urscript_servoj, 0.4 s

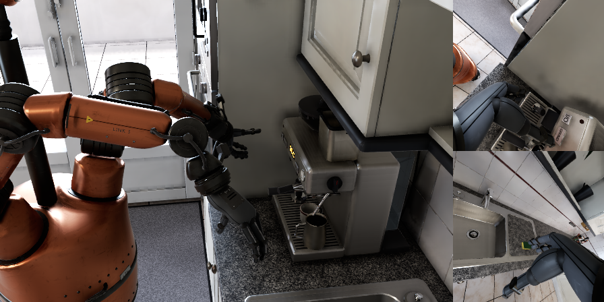R joints -29 40 3 73 -47 51 50, 586 39 408, 0 0 -100, 100 0 0, 81, tips 13 -10 103, 18 89 104, 3 90 105, -11 90 102. L joints -41 57 -101 140 -66 -15 -102, 280 506 290, 50 82 -26, 51 -4 86, 81, tips 13 11 103, 18 -88 105, 3 -89 105, -10 -90 102. Torso joints 302. Camera 961 -482 1000, -52 67 -53, 79 61 -1
servoj([-0.4975, 0.6970, 0.0528, 1.2802, -0.8262, 0.8831, 0.8642]) # right
rq_move(0) # right
set_thumb([0.013, -0.010, 0.103]) # right
set_index([0.018, 0.089, 0.104]) # right
set_middle([0.003, 0.090, 0.105]) # right
set_ring([-0.011, 0.090, 0.102]) # right
servoj([-0.7186, 0.9920, -1.7632, 2.4457, -1.1560, -0.2627, -1.7719]) # left
rq_move(0) # left
set_thumb([0.013, 0.011, 0.103]) # left
set_index([0.018, -0.088, 0.105]) # left
set_middle([0.003, -0.089, 0.105]) # left
set_ring([-0.010, -0.090, 0.102]) # left
set_torso([0.302])

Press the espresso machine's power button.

halt
